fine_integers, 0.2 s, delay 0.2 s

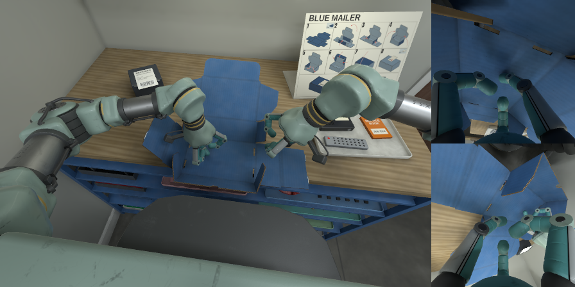R 424 -98 972, 4 44 -90, -6 90 44, 10, tips 0 0 146, 17 9 108, -17 10 108. L 438 83 877, 0 -18 -98, 66 74 -14, 10, tips 0 -1 146, 16 -10 108, -17 -10 108. Base. Head 7 55. Camera 97 10 1429, 57 7 -82, 13 -99 0
42441,-9837,97238,-828,30073,6925,975,0,-16,14628,1675,920,10811,-1661,995,10796,43769,8291,87651,10797,28727,-2648,1016,0,-92,14567,1634,-960,10825,-1663,-993,10836,0,0,0,1281,9594

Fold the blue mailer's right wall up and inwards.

38201,-22566,95031,-165,27613,11271,1044,0,39,14642,1684,922,10802,-1668,1002,10788,43706,8295,87123,10773,28770,-2553,2026,0,1611,15371,1615,-921,10858,-1618,-957,10845,-16,-4,4,1301,9575
